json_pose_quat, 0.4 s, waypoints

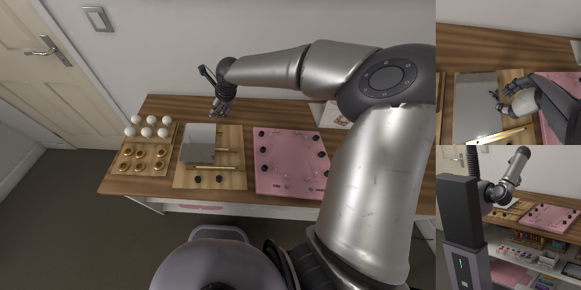R 527 44 182, -19 54 -82, 63 -57 -52, 20, tips 13 23 104, 20 56 105, 5 55 105, -8 34 56. Base. Head 3 56. Camera 122 3 582, 56 3 -83, 6 -100 0
{"arm": {"position": [0.527, 0.044, 0.182], "rotation": [0.300, -0.886, -0.353, -0.011], "gripper": 0.020, "thumb": [0.013, 0.023, 0.104], "index": [0.020, 0.056, 0.105], "middle": [0.005, 0.055, 0.105], "ring": [-0.008, 0.034, 0.056]}, "base": [0.000, 0.000, 0.000], "head": [0.060, 0.978]}

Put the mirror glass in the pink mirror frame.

{"arm": {"position": [0.514, 0.019, 0.123], "rotation": [0.380, -0.924, -0.055, 0.005], "middle": [0.005, 0.056, 0.105]}}
